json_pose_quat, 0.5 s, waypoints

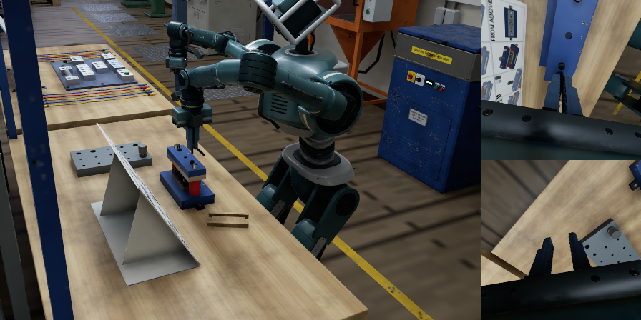R 288 -401 242, -1 0 -100, 49 87 0, 26. L 383 -4 191, -1 0 -100, -100 -3 1, 5. Base. Camera 859 1292 809, -40 -81 -43, -90 43 4
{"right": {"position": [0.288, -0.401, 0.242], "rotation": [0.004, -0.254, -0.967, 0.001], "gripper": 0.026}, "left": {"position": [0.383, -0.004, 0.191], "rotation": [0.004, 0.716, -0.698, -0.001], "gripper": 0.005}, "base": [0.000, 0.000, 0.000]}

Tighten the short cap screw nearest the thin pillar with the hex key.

{"left": {"position": [0.382, -0.006, 0.175], "rotation": [0.000, 0.713, -0.701, -0.003], "gripper": 0.000}}
